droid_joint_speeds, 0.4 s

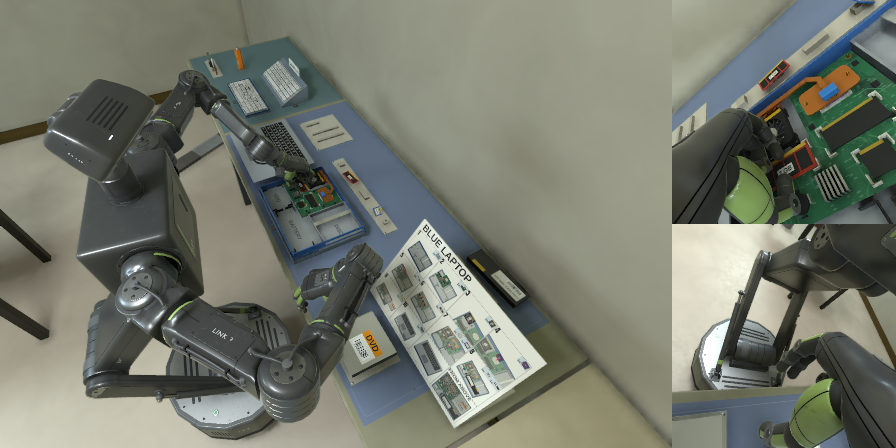R joints 98 52 -107 102 128 -91 -110, 350 -222 897, 0 0 -100, -91 41 0, 56, tips 15 11 124, 24 82 126, 6 83 125, -10 40 66, -22 39 60. L joints 97 69 -121 127 -143 60 -94, 430 284 828, 1 -1 -100, -99 -14 -1, 6, tips 17 -32 104, 18 -63 106, 7 -43 75, -10 -40 67, -21 -39 59. Torso joints 367. Base. Camera 275 -644 1737, 18 61 -77, 95 -31 -2

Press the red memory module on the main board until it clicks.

[0.00, 0.00, 0.00, -0.01, 0.00, 0.00, 0.00, 0.41, 0.000, 0.000, 0.000, 0.000, 0.000, 0.000, 0.000, 0.000, 0.000, 0.000, 0.000, 0.000, 0.000, 0.000, 0.000, -0.06, -0.03, -0.01, -0.04, -0.07, -0.03, 0.04, 0.97, 0.001, -0.008, -0.001, 0.001, 0.004, -0.002, 0.000, 0.000, -0.008, 0.000, 0.000, -0.007, -0.001, 0.000, -0.007, -0.001, 0.000, 0.000, 0.000]
